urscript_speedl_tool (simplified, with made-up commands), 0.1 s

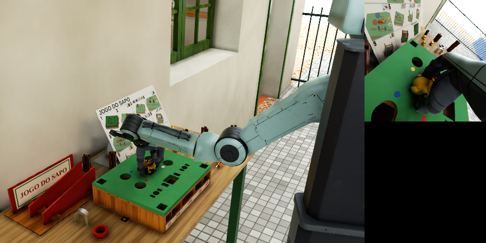R -105 746 1175, -2 100 0, 50 1 87, 62, tips 20 15 149, 31 97 150, 8 97 149, -13 50 73. Base. Camera 857, 2 42 91, 100 -4 0

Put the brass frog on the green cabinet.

speedl(in_tool([-0.002, 0.000, -0.019, 0.00, 0.00, 0.00]), a=5)
rq_move(105)
set_thumb([0.000, 0.000, 0.000])
set_index([0.000, 0.019, 0.000])
set_middle([0.000, 0.015, -0.001])
set_ring([0.000, 0.000, 0.000])
set_base([0.000, 0.000, 0.00])
